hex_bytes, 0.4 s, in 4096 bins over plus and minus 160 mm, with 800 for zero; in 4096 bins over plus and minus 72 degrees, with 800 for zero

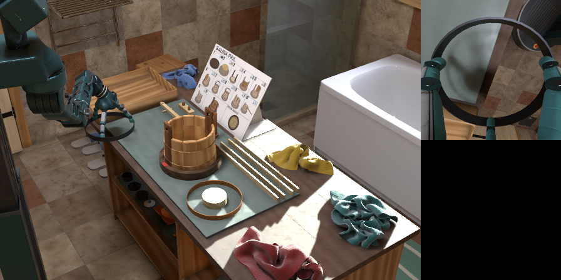R -444 1269 1977, 1 100 -2, -93 0 -36, 148, tips 0 -94 148, 85 49 146, -82 47 147. Base. Camera 2184, -1 56 83, 100 1 0

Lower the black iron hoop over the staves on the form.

B004D04D87FC869891000800800800800800800800800800800800800
